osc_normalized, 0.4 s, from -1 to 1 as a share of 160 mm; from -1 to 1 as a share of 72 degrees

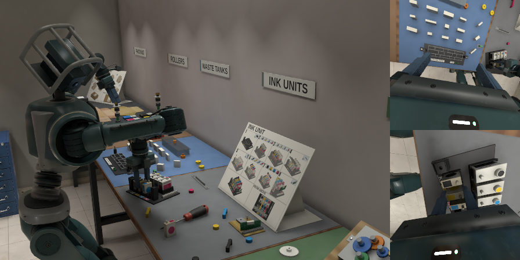R 304 -30 48, 0 0 -100, 94 34 0, 37. L 316 387 319, 33 -16 -93, -2 -99 16, 110. Base. Camera -112 -1585 703, 38 89 -27, 92 -40 -4

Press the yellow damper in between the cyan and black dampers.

[0.001, -0.003, -0.057, 0.000, 0.000, 0.000, 0.55, 0.000, 0.000, 0.000, 0.000, 0.000, 0.000, -1.00, 0.000, 0.000, 0.000]
